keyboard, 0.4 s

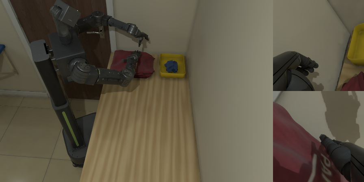R -9 1215 1393, 7 95 30, 21 -31 93, 26, tips 47 87 63, 22 121 81, 4 130 85, -15 122 82, -33 102 74. L 63 1051 1425, 7 99 7, -70 10 -71, 81, tips 12 10 103, 18 -89 104, 3 -90 106, -11 -90 102, -23 -88 86. Base. Camera 1265, 0 76 65, 100 -1 0

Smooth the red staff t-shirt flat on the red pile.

R> a75 r1 w9 little -1 1 -1
